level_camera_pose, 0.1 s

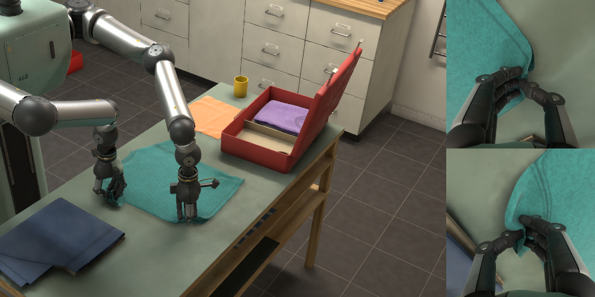R -314 1173 1381, -2 100 -2, 74 3 67, 1, tips 0 -7 141, 23 6 144, 0 11 145, -23 6 144. L -56 1172 1285, 1 100 -3, 18 -4 -98, 0, tips 0 5 141, 23 -6 144, 0 -10 145, -23 -6 144. Base. Camera 1190, 3 58 82, 100 -5 0
R422793595498600498574503567001t500500500i500500500m500500500r500500500 L486793571501600497518496402000t500500500i500500500m500500500r500500500 B500500500

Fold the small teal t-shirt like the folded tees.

R422794595497600498574503567000t500507497m500493498r500500499 L486794572501600497518497402000t500493497i500502500m500507498r500503499
